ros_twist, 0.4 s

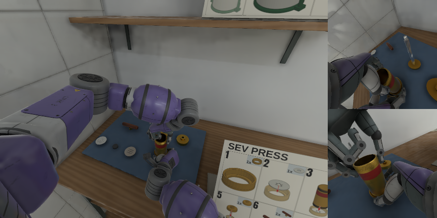R 430 260 27, 35 68 -65, 88 -47 -1, 39, tips 15 9 124, 16 82 125, 6 45 63, -10 44 56. L 434 270 115, 0 0 -100, 17 -99 0, 48, tips 15 -14 124, 24 -77 126, 7 -77 126, -10 -43 56. Base. Camera 108 47 573, 68 43 -59, 54 -84 0

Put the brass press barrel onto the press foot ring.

right_twist: {linear: {x: 0.000, y: 0.000, z: 0.000}, angular: {x: 0.00, y: 0.00, z: 0.00}}
right_gripper: {position: 0.024}
right_thumb: {thumb_x: 0.000, thumb_y: 0.000, thumb_z: 0.000}
right_index: {index_x: 0.000, index_y: 0.000, index_z: 0.000}
right_middle: {middle_x: 0.000, middle_y: 0.000, middle_z: 0.000}
right_ring: {ring_x: 0.000, ring_y: 0.000, ring_z: 0.000}
left_twist: {linear: {x: 0.001, y: 0.003, z: -0.009}, angular: {x: 0.06, y: 0.01, z: 0.01}}
left_gripper: {position: 0.033}
left_thumb: {thumb_x: 0.000, thumb_y: 0.000, thumb_z: 0.000}
left_index: {index_x: 0.000, index_y: 0.000, index_z: 0.000}
left_middle: {middle_x: 0.000, middle_y: 0.000, middle_z: 0.000}
left_ring: {ring_x: 0.000, ring_y: 0.000, ring_z: 0.000}
cmd_vel: {linear: {x: 0.000, y: 0.000}, angular: {z: 0.000}}
